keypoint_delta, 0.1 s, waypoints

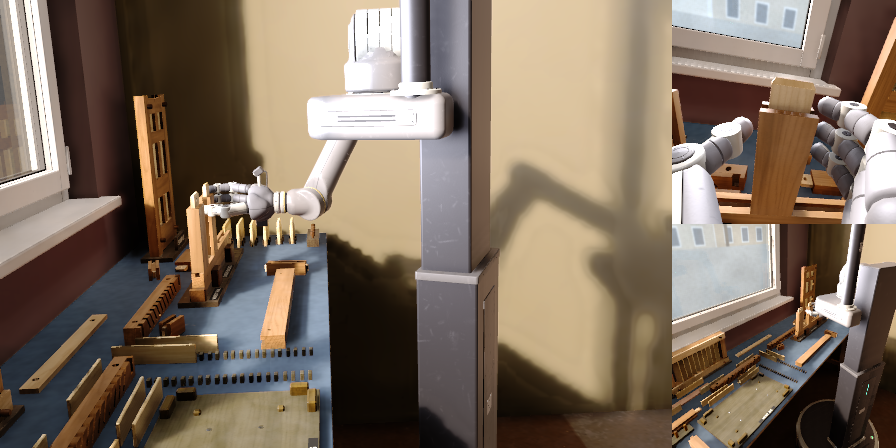R -353 313 1783, -100 -1 2, 2 -10 99, 70, tips 0 -48 175, 30 45 178, 0 46 178, -30 45 178. Base. Camera 529, -1 21 98, 100 4 0

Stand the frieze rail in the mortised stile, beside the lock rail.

R529499501502502493500502502t500500500i500500500m500500500r500500500 B500500500
